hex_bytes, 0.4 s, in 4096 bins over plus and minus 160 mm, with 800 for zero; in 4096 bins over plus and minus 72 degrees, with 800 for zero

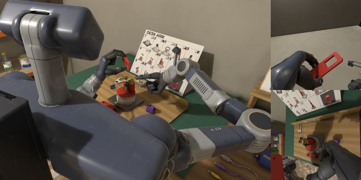R 39 461 775, -95 24 18, 30 78 55, 51, tips 15 2 125, 15 92 126, 6 43 74, -10 40 66, -21 39 59. L -38 377 812, 94 -13 33, 19 97 -17, 35, tips 16 -21 124, 24 -71 125, 6 -71 125, -10 -43 56, -22 -42 51. Base. Camera 657, 2 55 84, 100 -3 0

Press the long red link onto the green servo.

85E9B18D56DB89A6349A68038608018007AC8098008057F08017FF7F38078077F373083973C7F97245EECAF800800800800800800800800800800800800800800800800800800
